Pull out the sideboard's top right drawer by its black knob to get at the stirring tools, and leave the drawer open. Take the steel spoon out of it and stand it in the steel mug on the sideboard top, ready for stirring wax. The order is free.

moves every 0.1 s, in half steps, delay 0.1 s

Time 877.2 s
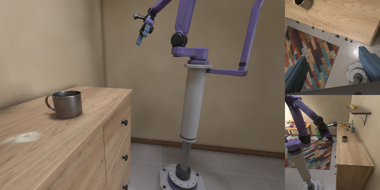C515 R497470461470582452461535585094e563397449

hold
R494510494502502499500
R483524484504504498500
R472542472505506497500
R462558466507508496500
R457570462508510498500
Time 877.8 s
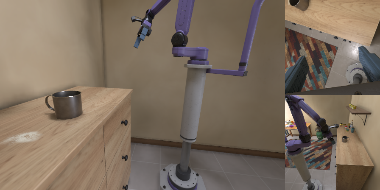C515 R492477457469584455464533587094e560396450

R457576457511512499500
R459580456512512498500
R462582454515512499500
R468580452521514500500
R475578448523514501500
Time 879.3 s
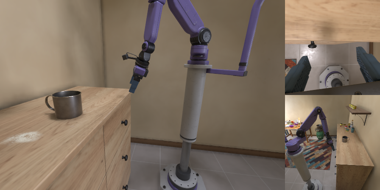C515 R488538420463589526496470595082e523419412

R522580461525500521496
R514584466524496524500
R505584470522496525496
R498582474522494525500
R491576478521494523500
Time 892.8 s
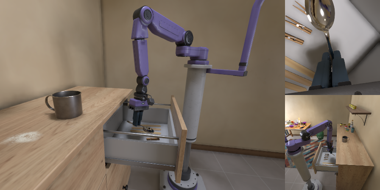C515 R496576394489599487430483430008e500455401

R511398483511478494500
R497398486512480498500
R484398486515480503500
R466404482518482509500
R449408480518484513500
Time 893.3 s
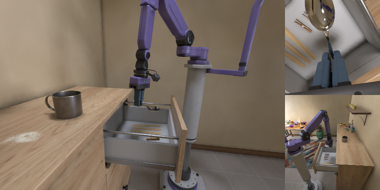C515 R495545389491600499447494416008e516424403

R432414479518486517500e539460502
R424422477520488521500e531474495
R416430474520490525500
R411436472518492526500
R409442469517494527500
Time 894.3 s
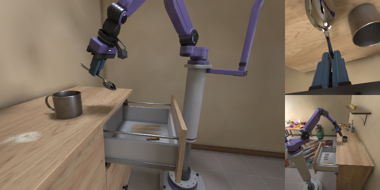C515 R448511373448581526459503409008e519427396

R403462463510494531500
R407466465507494530500
R419474470504492529500
R432482477502492526500
R449490484501494520500
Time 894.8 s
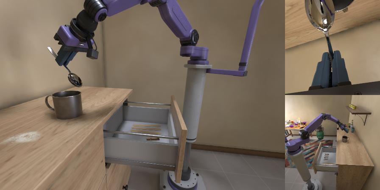C515 R427503365428564528463499407008e514438391

R464496492500496513500
R481498494499496507500
hold
hold
hold
hold
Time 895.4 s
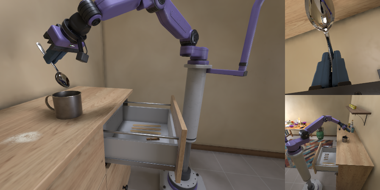C515 R420502363422558526466496406008e511444390

R502518499
R506538499
R508554498
R509558495
R509556495
R507548496
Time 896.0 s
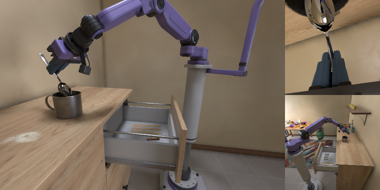C515 R422514363422558526466496406008e511451388

R505540497
R505534497
R504528498
R504524498
R502516499
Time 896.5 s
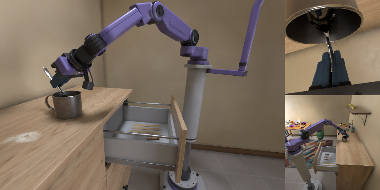C515 R423524362422558526466496406008e510457387

hold
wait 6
R500500500500500500532
hold
hold
hold
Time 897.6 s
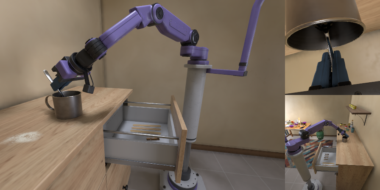C515 R423525362422558526466496406008e510458387

hold
hold
R506490499
R520474494
R535456486500500500512
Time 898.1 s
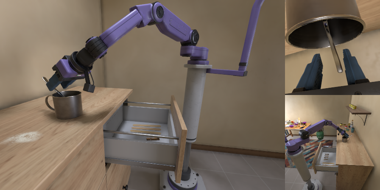C515 R425522362422558526466496406040e511454387

R548442484
R549436485500500500512
R544440486
R538452487500502500506
R529464491
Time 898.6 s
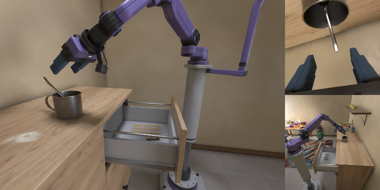C515 R437507357422558525466496406070e520438385

R518476495
hold
hold
hold
hold
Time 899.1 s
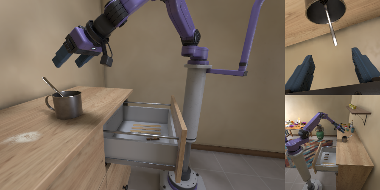C515 R440504357422558526466496406070e522436385

hold
hold
hold
hold
hold
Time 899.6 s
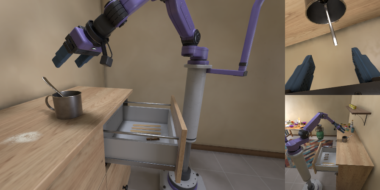C515 R440504357422558526466496406070e522436385

done
